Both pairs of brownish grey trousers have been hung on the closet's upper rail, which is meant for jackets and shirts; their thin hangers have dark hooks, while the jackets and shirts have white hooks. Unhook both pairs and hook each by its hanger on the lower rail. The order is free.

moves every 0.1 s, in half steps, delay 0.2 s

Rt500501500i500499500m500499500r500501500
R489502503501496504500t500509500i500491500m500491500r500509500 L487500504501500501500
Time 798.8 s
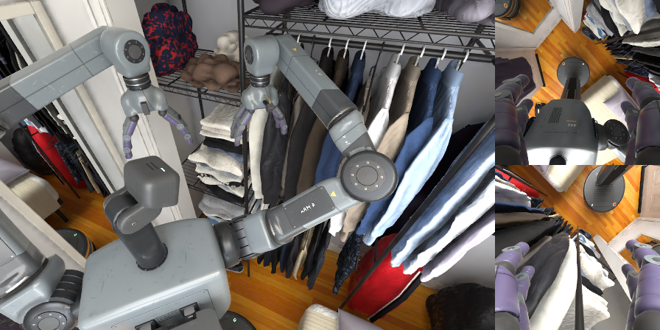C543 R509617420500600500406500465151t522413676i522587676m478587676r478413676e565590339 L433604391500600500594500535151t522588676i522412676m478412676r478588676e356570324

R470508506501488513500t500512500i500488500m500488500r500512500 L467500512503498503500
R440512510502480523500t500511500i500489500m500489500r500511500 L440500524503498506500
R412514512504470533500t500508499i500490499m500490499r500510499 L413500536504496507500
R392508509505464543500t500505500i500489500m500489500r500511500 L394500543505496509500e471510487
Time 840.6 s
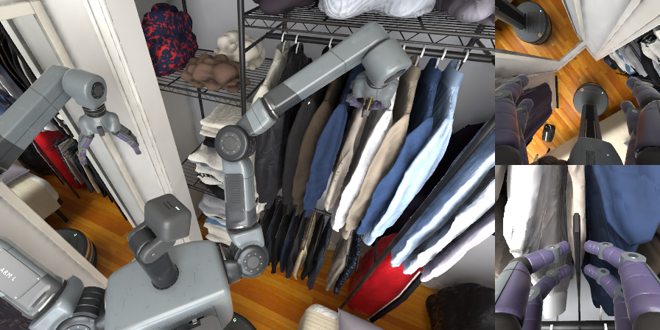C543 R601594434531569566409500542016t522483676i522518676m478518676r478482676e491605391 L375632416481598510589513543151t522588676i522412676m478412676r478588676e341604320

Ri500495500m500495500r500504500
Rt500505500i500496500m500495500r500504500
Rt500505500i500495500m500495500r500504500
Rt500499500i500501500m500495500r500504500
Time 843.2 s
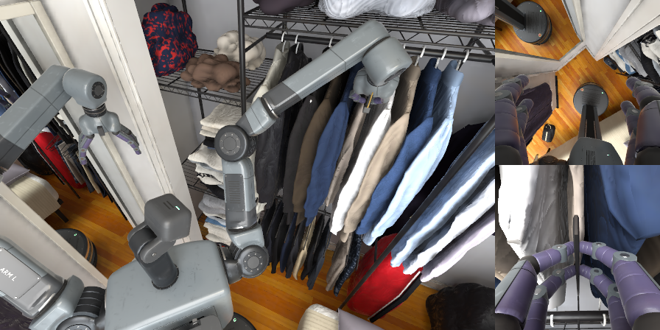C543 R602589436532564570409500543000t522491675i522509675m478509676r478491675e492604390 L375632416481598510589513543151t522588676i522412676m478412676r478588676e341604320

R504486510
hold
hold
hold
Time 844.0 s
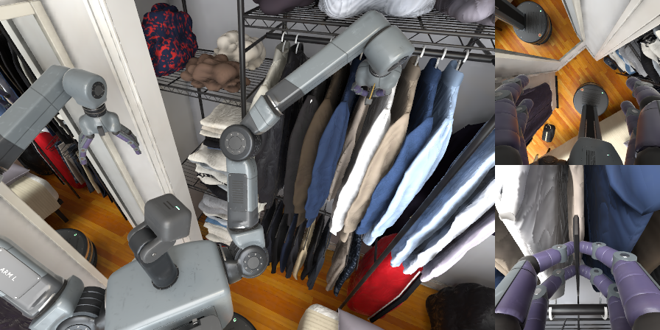C543 R603586439533564570410500543000t522491675i522509675m478509676r478491675e494604390 L375632415481598510589513543151t522588676i522412676m478412676r478588676e341604320

R507510519501498501500
R507522516499500501500e506502506
R503532509497500500500e497506511
R500542506496500501500e490508513
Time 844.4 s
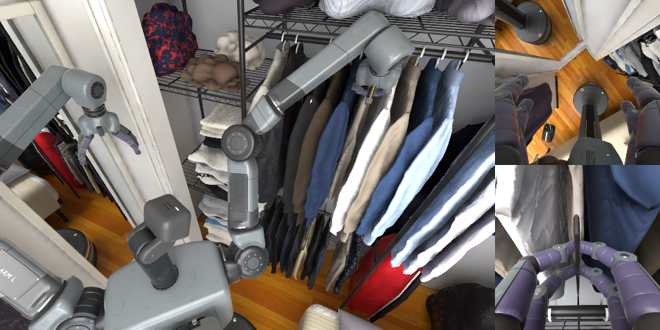C543 R605587441532565569409500542000t522491675i522509675m478509676r478491675e497605390 L375632415481598510589513543151t522588676i522412676m478412676r478588676e341604320

R500540503496500501500e487508510
R499542499496500501500e484506510
R496536493499500501500e479504507
R495532486500502500500e479504507
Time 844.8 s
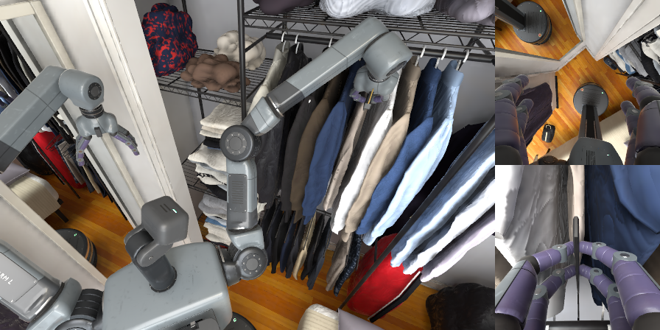C543 R603594439530570565409500542000t522491675i522509675m478509676r478491675e495606392 L374632414481598511589513543151t522588676i522412676m478412676r478588676e341604320

R489520477501502499500e479500501
R482508467e477498497
R477498456e477496494
R473494451e479494492
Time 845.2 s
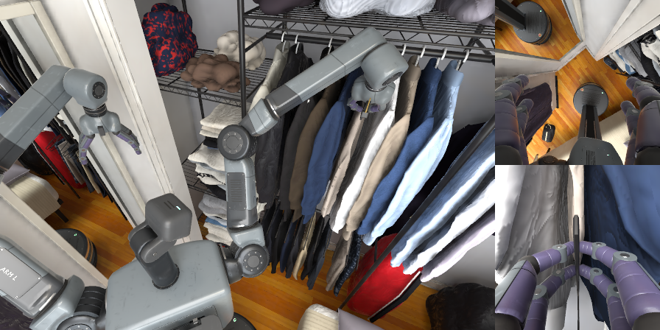C543 R602601436529572563409499542000t522491675i522509675m478509676r478491675e490607393 L375632416481598510589513543151t522588676i522412676m478412676r478588676e341604320

R476496451504500496500e476494490
R478500454e475494488
R477502447504500499500e475494485
R470500437e473494484
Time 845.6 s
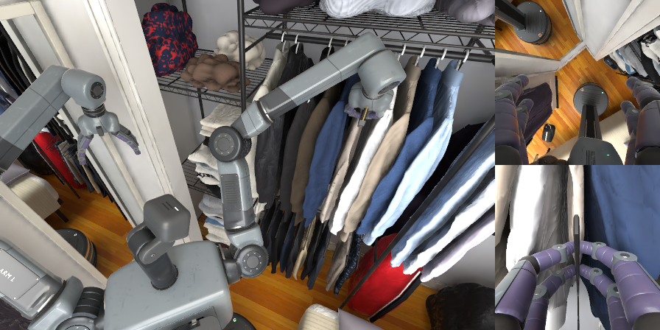C543 R597601426530571564409500542000t522491675i522509675m478509676r478491675e485607391 L374632415481598510589513543151t522588676i522412676m478412676r478588676e341604320

R461500424e468496484
R448504414501502499500e458498485
R441512410500506500500e451504486
R437520414499508501500e448510489
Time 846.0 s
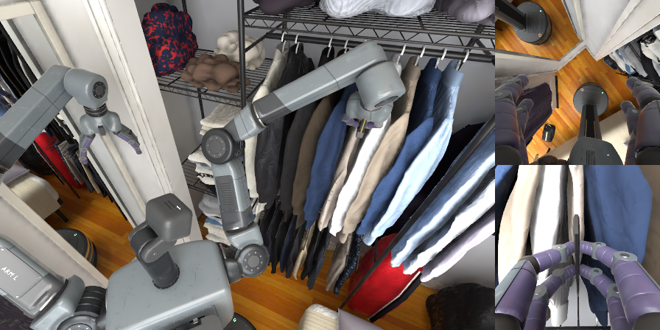C543 R590602412530570564410500543000t522491675i522509675m478509676r478491675e477606388 L375632416481598510589513543151t522588676i522412676m478412676r478588676e341604320

R435526418499508501500e449514490
R437530422499508501500e449518493
R437532422499510501500e451520495
R434532419496510501500e451524495
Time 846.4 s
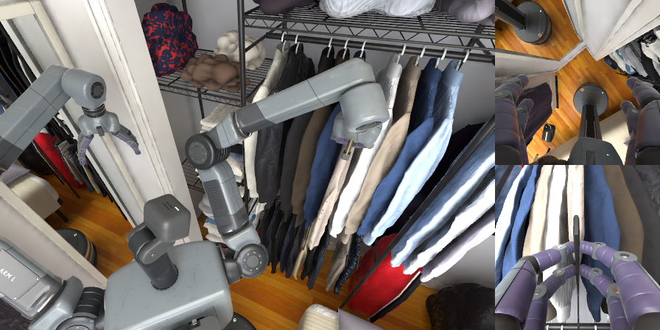C543 R577608393533572562412500548000t522491675i522509675m478509676r478491675e466610387 L375632415481598510589513543151t522588676i522412676m478412676r478588676e341604320

R431534419499510501500e451526495
R431536422499512501500e464534512
R429538426499514501500e477542528
R429540432500516500500e470546523
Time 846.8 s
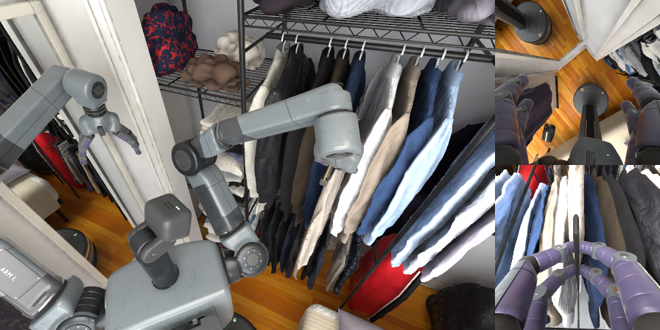C543 R562616376537573557416500554000t522491675i522509675m478509676r478491675e456616387 L375632415481598510589513543151t522588676i522412676m478412676r478588676e341604320

R429542435500520500500e464548518
R426544435500522500500e485554536
R423546440501524501500e493560545
R426550452503528500500e485572542
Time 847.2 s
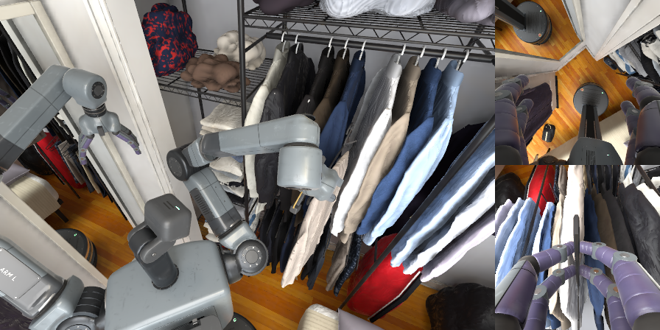C543 R547626361544574551424500565000t522491675i522509675m478509676r478491675e450627394 L375632416481598510589513543151t522588676i522412676m478412676r478588676e341604320

R441554468501530499500
R465556484500532500500
R489554505501534501500
R509548527501532501500
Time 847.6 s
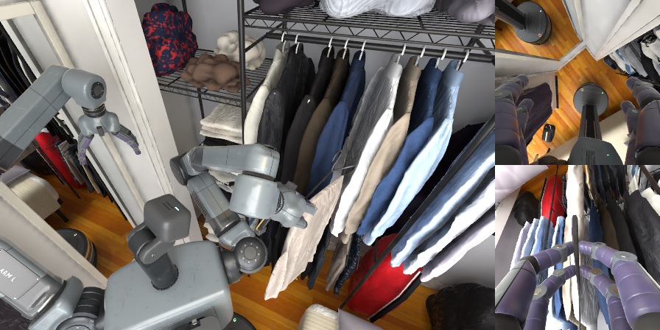C543 R534638351554573542439499579000t522491675i522509675m478509676r478491675e448644403 L374632415481598510589513543151t522588676i522412676m478412676r478588676e341604320

R525538540501528499500e519598540
R529528542500522497500e518588530
R523520536502518496500e518572522 Le499500499
R516512526503512497500
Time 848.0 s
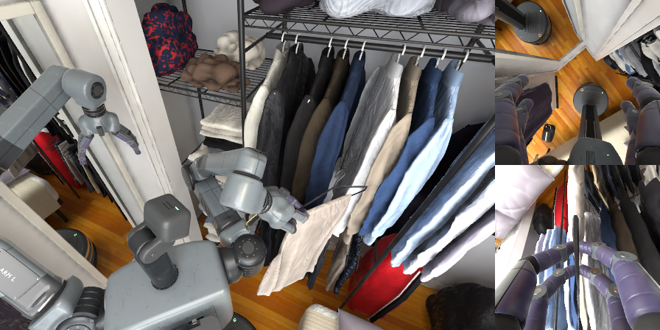C543 R537648357561574528459499591000t522491675i522509675m478509676r478491675e453664412 L375632416481598510589513543151t522588676i522412676m478412676r478588676e341604320

R510506516503508497500
hold
R500496500
hold
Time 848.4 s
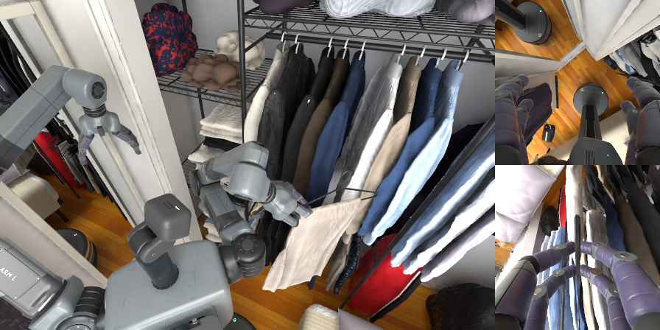C543 R540651362563574523467499594000t522491675i522509675m478509676r478491675e455672414 L375632415481598510589513543151t522588676i522412676m478412676r478588676e341604320

hold
R499498499499500496500
R499502499e500510500 L499506499e501506499
R497510500e500514500 L499514499e501512499
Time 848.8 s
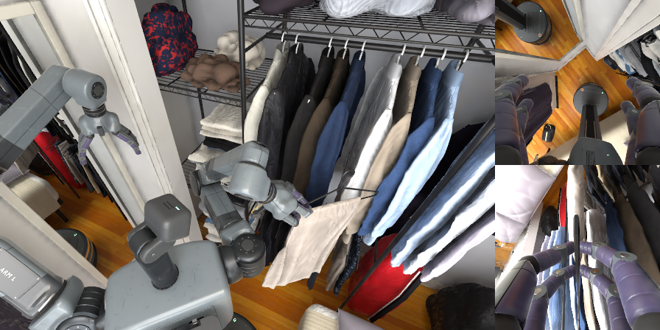C543 R540651362563574523467499594000t522491675i522509675m478509676r478491675e455672414 L375632415481598510589513543151t522588676i522412676m478412676r478588676e341604320

R497516500e500518500 L500520500e500520500
R499522499e500524500 L500524500e500526500
R499528499e500530500 L497530500e500532500
R499534499e500538500 L499536499e500538500
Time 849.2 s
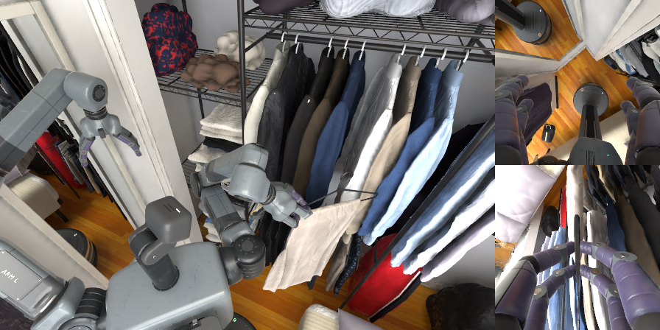C543 R540654362563574523467500594000t522491675i522509675m478509676r478491675e455676414 L375635415481598510589513543151t522588676i522412676m478412676r478588676e341608320

R499540499e500544500 L499542499e500542500
R499546499e499550499 L500548500e497544500
R499548501t500522488m500467480r500531481e499552499 L500550500e494544500
R499540501e499544499 L499546499e497542500
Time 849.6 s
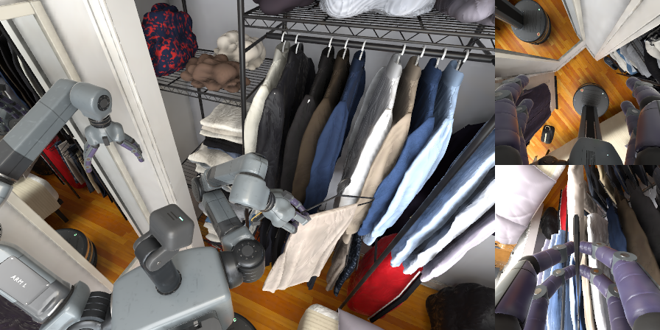C543 R540663362563574523467499594000t522491675i522509675m478509676r478491675e455686414 L375644415481598510589513543151t522588676i522412676m478412676r478588676e341617320

R497538500e499540499 L499542499e499540499
R497538497e500540500 L499538499e500538500
R499534499e500536500 L499536499e500538500
R499534499e500536500 L499538499e500538500
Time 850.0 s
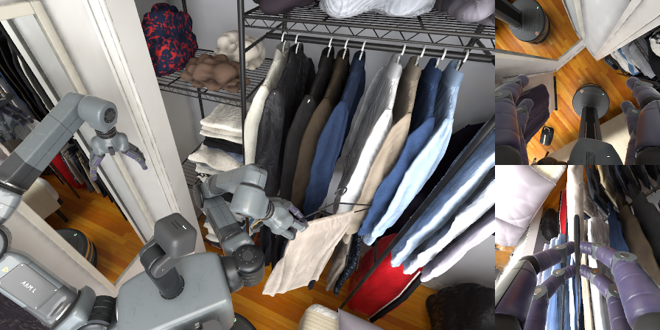C543 R540673362563574523467500594000t522491675i522509675m478509676r478491675e455696414 L375654415481598510589513543151t522588676i522412676m478412676r478588676e340626320

R499534499e500538500 L500538500e501538499
R499536499e500540500 L500540500e500540500
R500536500e500540500 L499538499e500540500
R500536500e500540500 L499538499e500540500
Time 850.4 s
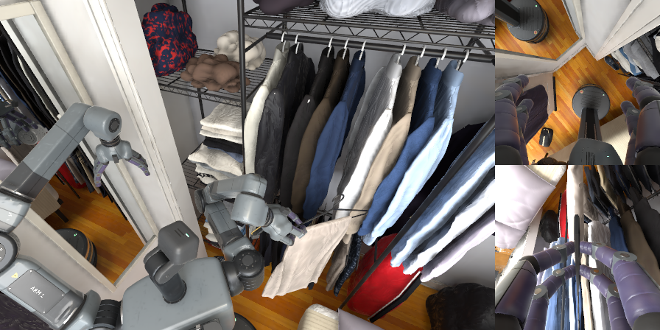C543 R540682362563574523467500594000t522491675i522509675m478509676r478491675e455704414 L375663416481598510589513543151t522588676i522412676m478412676r478588676e341635320

R497534500e499538499 L499536499e501540499
R497538500e499540499 L501540499e500542500
R499538499e500542500 L500540500e500542500
R499540499e500542500 L499544499e499542499
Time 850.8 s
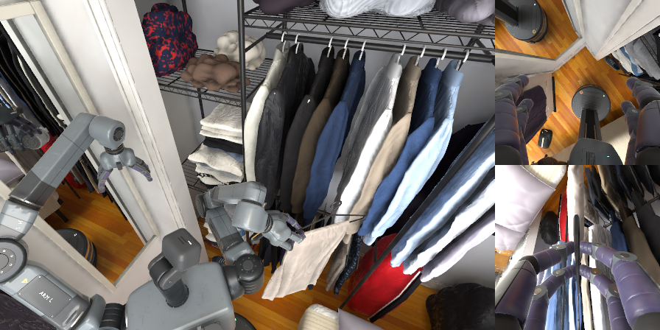C543 R540690362563574523467500594000t522491675i522509675m478509676r478491675e455713414 L374671415481598510589513543151t522588676i522412676m478412676r478588676e341644320

R499540499e500542500 L499542499e499542499
R499538499e500542500 L499540499e500540500
R499536499e500540500 L500538500e500540500
R499536499e499540499 L500538500e500540500
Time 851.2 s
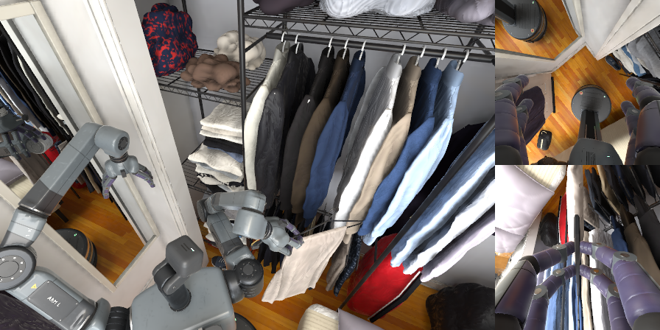C543 R540700362563574523467500594000t522491675i522509675m478509676r478491675e455722414 L375680415481598510589513543151t522588676i522412676m478412676r478588676e340653320

R497536500e499540499 L500538500e500540500
R497536500e500538500 L499540499e500540500
R499538499e500542500 L499542499e499540499
R500534500e500538500 L499538499e501538499
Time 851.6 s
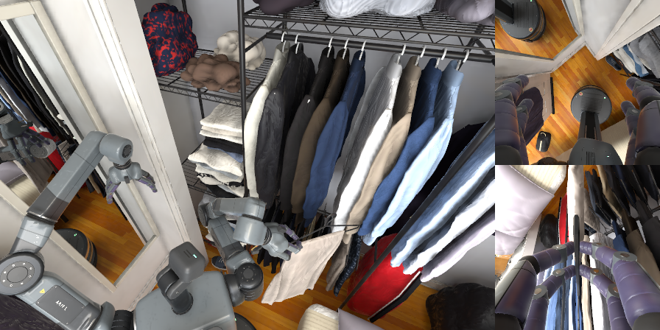C543 R540708362563574523467500594000t522491675i522509675m478509676r478491675e455730414 L375689415481598510589513543151t522588676i522412676m478412676r478588676e341661320

R500536500e500540500 L500538500e500540500
R499536499e500540500 L500538500e500540500
R499538499e499542499 L499542499e499540499
R497536500e500540500 L499540499e500540500
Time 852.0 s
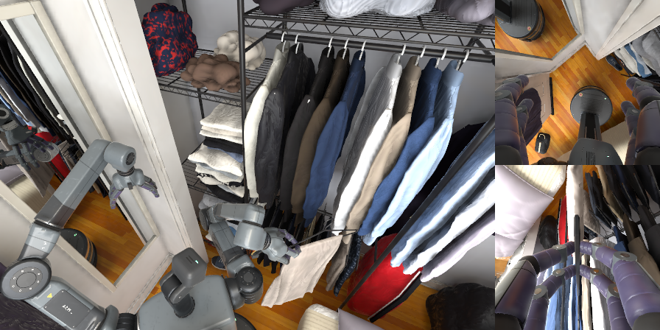C543 R540717362563574523467500594000t522491675i522509675m478509676r478491675e455739414 L375698415481598510589513543151t522588676i522412676m478412676r478588676e341670320

R499538499e500540500 L499540499e500540500
R499538499e500540500 L500538500e500540500
R500538500e499540499 L500540500e500540500
R500536500e500540500 L500538500e500540500
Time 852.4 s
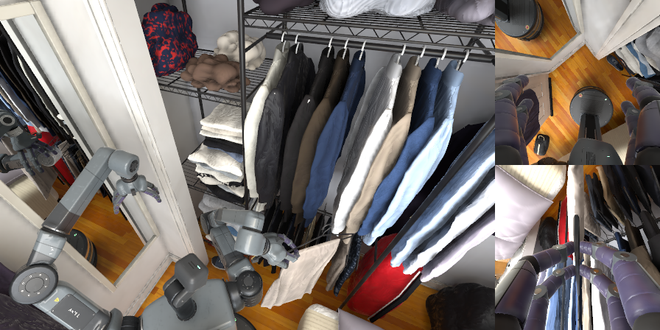C543 R540726362563574523467500594000t522491675i522509675m478509676r478491675e455748414 L374707415481598510589513543151t522588676i522412676m478412676r478588676e340679320

R497534500e500538500 L499536499e500540500
R497534500e500538500 L499538499e501540499
R499538499e500540500 L499542499e501542499
R499540499e500544500 L500544500e500544500
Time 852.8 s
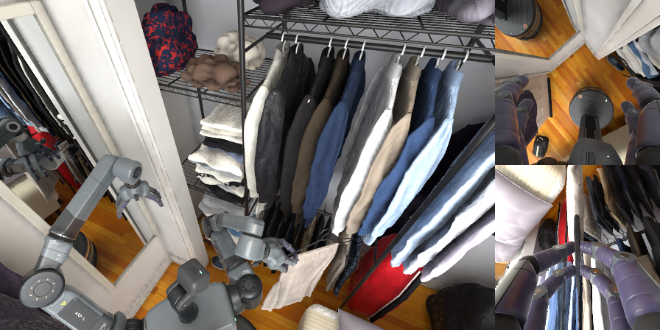C543 R540734362563574523467500594000t522491675i522509675m478509676r478491675e455757414 L375715415481598510589513543151t522588676i522412676m478412676r478588676e341688320

R499542499e499544499 L500544500e499544501
R499540499e499542499 L500542500e500542500
R499534499e500538500 L499536499e501540499
R500526500e501532501 L500530497e503538500
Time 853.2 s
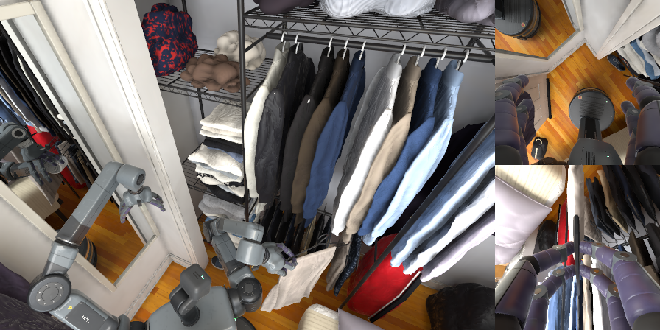C543 R540744362563574523467499594000t522491675i522509675m478509676r478491675e455766414 L375725415481598510589513543151t522588676i522412676m478412676r478588676e341697320

R500520500e501526501 L501524499e504532502
R499516499e500520500 L500518500e503522500
R497510500 L500510500e500512500
L499504499
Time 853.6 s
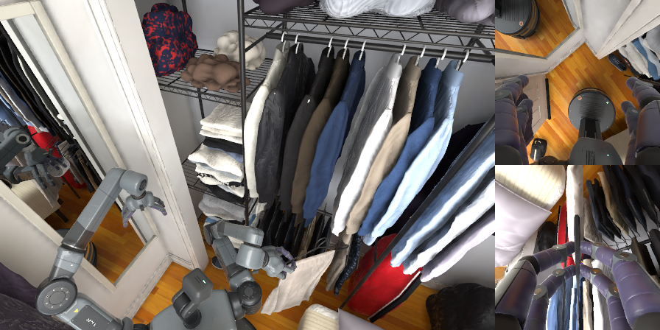C543 R540750362563574523467500594000t522491675i522509675m478509676r478491675e455771414 L375731415481598510589513543151t522588676i522412676m478412676r478588676e341704320

hold
hold
L500502500
hold
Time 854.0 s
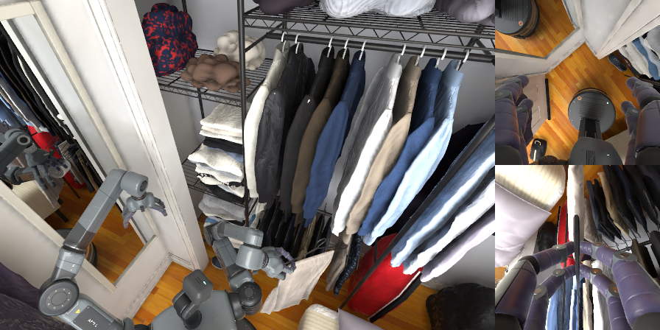C543 R540751362563574523467500594000t522491675i522509675m478509676r478491675e455772414 L375732415481598510589513543151t522588676i522412676m478412676r478588676e341704320

R499498499
R499504499 L499506499
R499512499e500514500 L499516499e501514499
R499522499e500524500 L500526500e503528500
R500532500e500534500 L500534500e501538501
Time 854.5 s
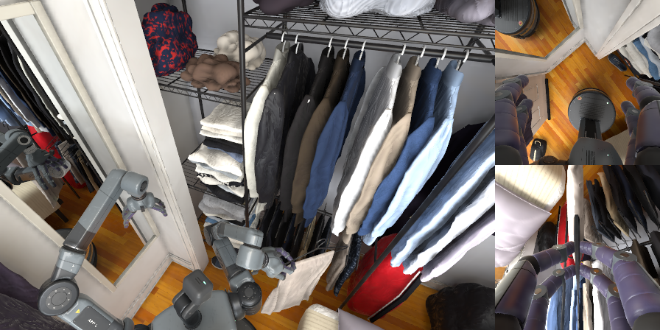C543 R540752362563574523467500594000t522491675i522509675m478509676r478491675e455774414 L375733415481598510589513543151t522588676i522412676m478412676r478588676e341705320

R500540500e499544499 L500542500e499540499
R499550499e499552499 L499552499e496544498
R499548499e499550499 L499550499e496544498
R497540500e500544500 L500544500e499542501
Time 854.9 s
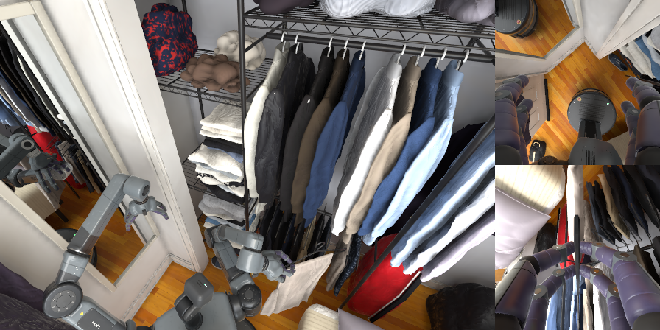C543 R540761362563574523467500594000t522491675i522509675m478509676r478491675e455783414 L375741415481598510589513543151t522588676i522412676m478412676r478588676e341714320

R497536500e500540500 L500540500e500540500
R500538500e500542500 L499540499e500540500
R500536500e499540499 L499538499e500540500
R499538499e499540499 L500540500e500540500
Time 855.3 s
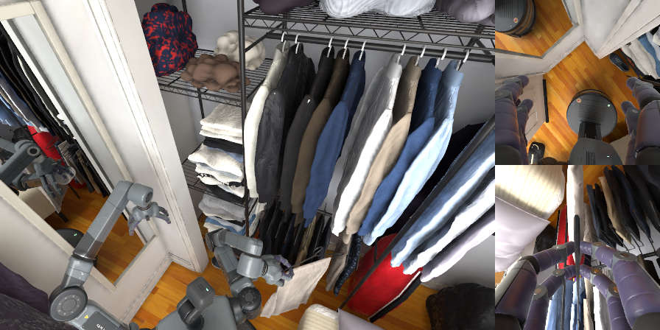C543 R540770362563574523467500594000t522491675i522509675m478509676r478491675e455793414 L375751415481598510589513543151t522588676i522412676m478412676r478588676e341723320

R499536499t500521489i500469482m500467479r500532480e500540500 L500540500e500540500
R499534499e500538500 L499538499e500540500
R499536499e500540500 L499538499e500540500
R499538499e500542500 L500540500e500540500
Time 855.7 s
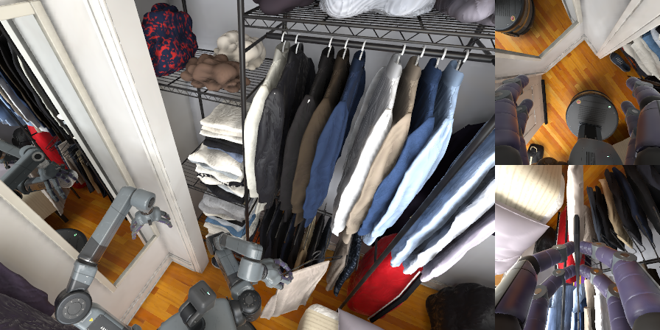C543 R540779362563574523467500594000t522491675i522509675m478509676r478491675e455801414 L375760415481598510589513543151t522588676i522412676m478412676r478588676e341732320

R499536501e500540500 L500538500e500540500
R499536501e500540500 L500538500e500540500
R499536499e500540500 L499538499e501540499
R499538499e500540500 L499540499e501540499
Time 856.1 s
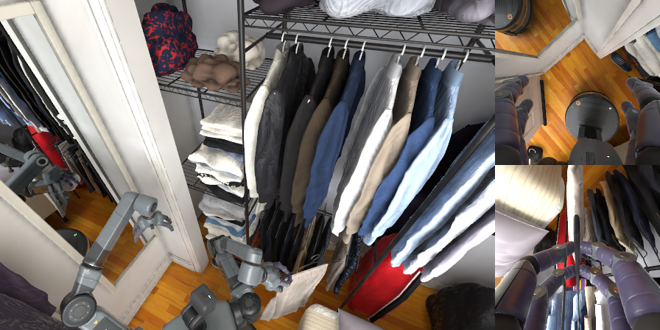C543 R540788362563574523467500594000t522491675i522509675m478509676r478491675e455810414 L375768415481598510589513543151t522588676i522412676m478412676r478588676e341741320

R499540499e499542499 L500542500e500542500
R500538500e499542499 L500542500e500542500
R500538500e500542500 L500542500e500542500
R497534500e500538500 L500536500e500540500
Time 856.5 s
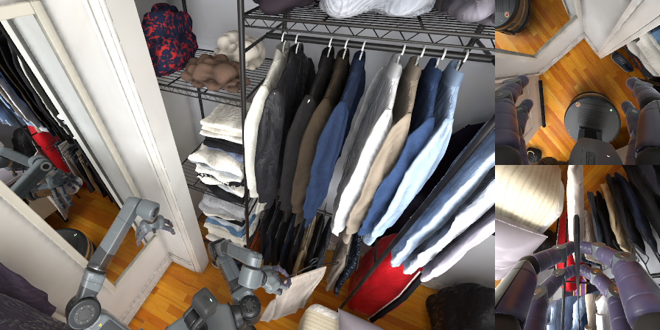C543 R540797362563574523467499594000t522491675i522509675m478509676r478491675e455819414 L375778415481598510589513543151t522588676i522412676m478412676r478588676e341750320

R497526500e500530500 L500528500e504536502
R499514499e500518500 L499518499e504526499
Le501512499
hold
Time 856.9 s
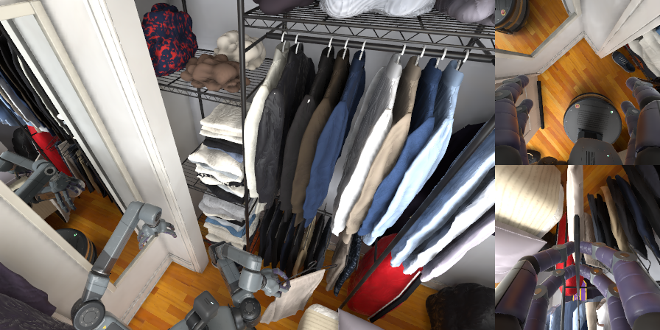C543 R540804362563574523467500594000t522491675i522509675m478509676r478491675e455825414 L374785415481598510589513543151t522588676i522412676m478412676r478588676e341757320

hold
hold
L500502500
R500500500
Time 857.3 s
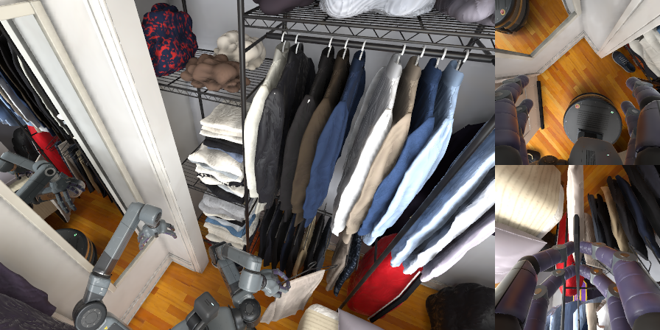C543 R540804362563574523467500594000t522491675i522509675m478509676r478491675e455826414 L374785415481598510589513543151t522588676i522412676m478412676r478588676e341758320

R507502507500498497500
R515504516500494500500
R524510519499492501500
R532516522499492501500
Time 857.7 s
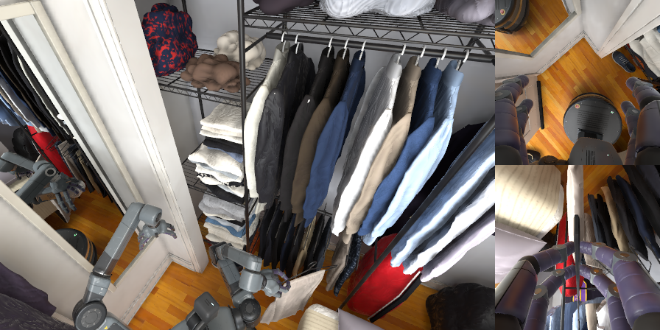C543 R541805364563574523466500594000t522491675i522509675m478509676r478491675e455825414 L375785415481598510589513543151t522588676i522412676m478412676r478588676e341758320

R539522526499490501500
R543528528500488503500e508488503 Le500500500
R546536525498486504500e513488507 Le500500500
R550542524497488503500e514488506 Le501500501
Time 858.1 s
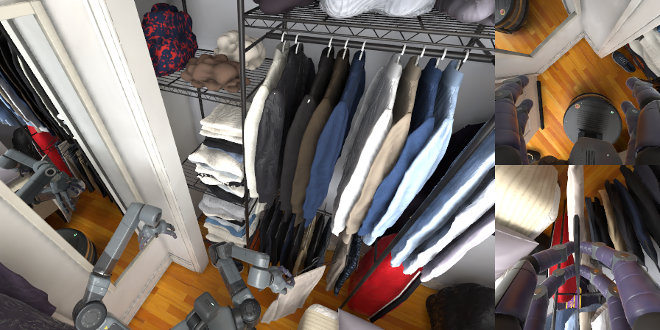C543 R549810369558578526459500591000t522491675i522509675m478509676r478491675e456823414 L375785415481598510589513543151t522588676i522412676m478412676r478588676e341758320

R553542524499488501500
R555538522500488500500
R558530522502486496500
R560524525503484494500
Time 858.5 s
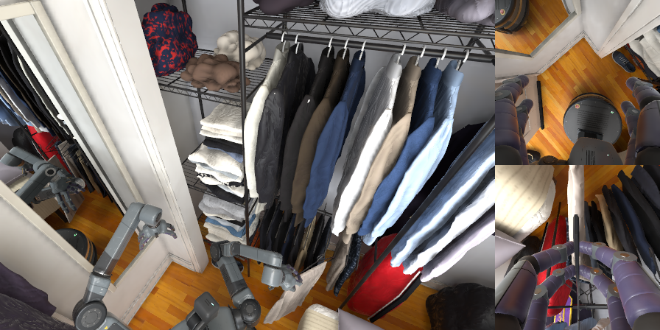C543 R560819375551581529450500587000t522491675i522509675m478509676r478491675e459820416 L375785415481598510589513543151t522588676i522412676m478412676r478588676e341758320

R562522527504482493500
R562522527506482492500
R562520527506482489500
R562518527507482490500
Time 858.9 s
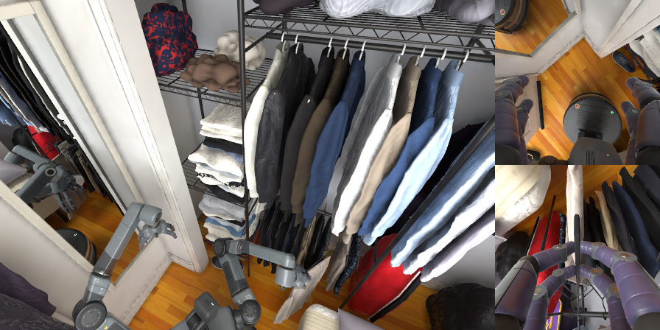C543 R574826381548580536440500580000t522491675i522509675m478509676r478491675e465812417 L375785415481598510589513543151t522588676i522412676m478412676r478588676e341758320

R563516528507480490500
R563516528507480490500
R563516528509482492500
R562514530509482492500
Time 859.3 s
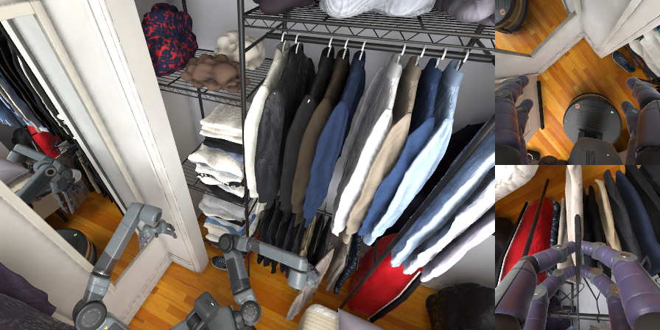C543 R588831388545577546429500570000t522491675i522509675m478509676r478491675e476803419 L375785415481598510589513543151t522588676i522412676m478412676r478588676e341758320

R563514531507482493500
R564512530506484494500
R562512527506484494500e572498506
R557510525506486494500e583542517
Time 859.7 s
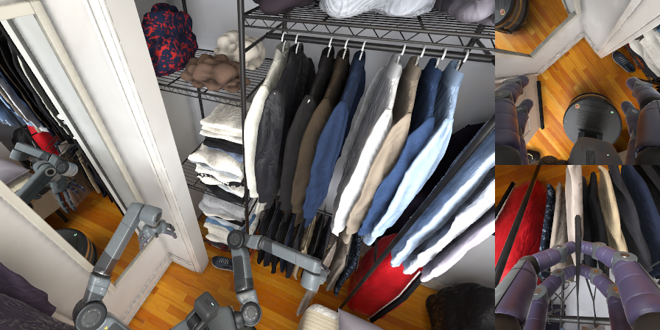C543 R601835395541574554420500560000t522491675i522509675m478509676r478491675e489797419 L375785415481598510589513543151t522588676i522412676m478412676r478588676e341758320

R552508522504488496500e579560519
R543506519504488496500e565548510
R534502512504492496500e549532502
R525500506504494496500e534520501
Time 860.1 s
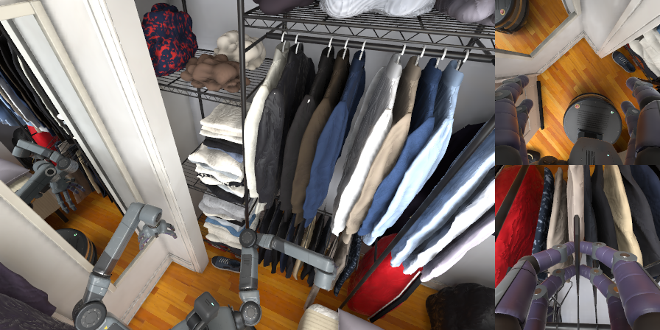C543 R613838401535573558414500552000t522491675i522509675m478509676r478491675e506807422 L375785416481598510589513543151t522588676i522412676m478412676r478588676e341758320

R511498503
R503496500
hold
hold
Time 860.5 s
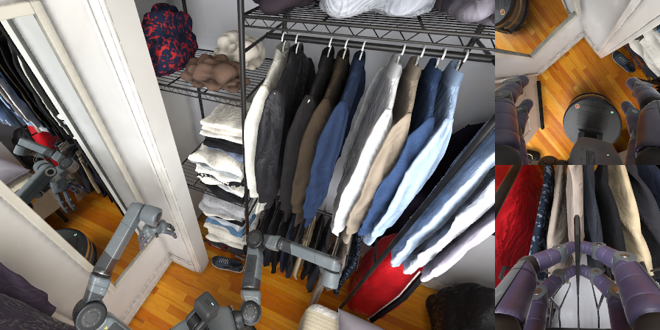C543 R618839402534573560412501548000t522491675i522509675m478509676r478491675e510810423 L375785415481598510589513543151t522588676i522412676m478412676r478588676e341758320

R499496499504500499500
R499496499
hold
hold
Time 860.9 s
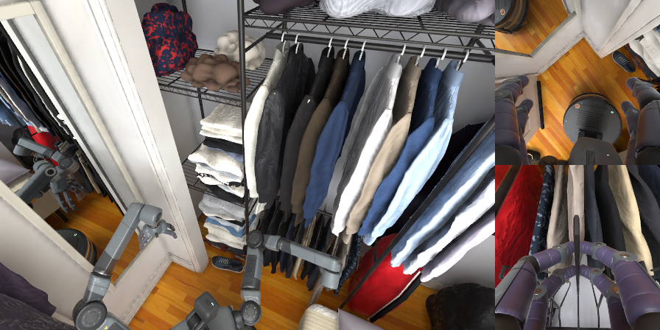C543 R618839402534572560412500548000t522491675i522509675m478509676r478491675e510809422 L375785415481598510589513543151t522588676i522412676m478412676r478588676e341758320

hold
hold
R512494513504498499500
R525494529504494499500
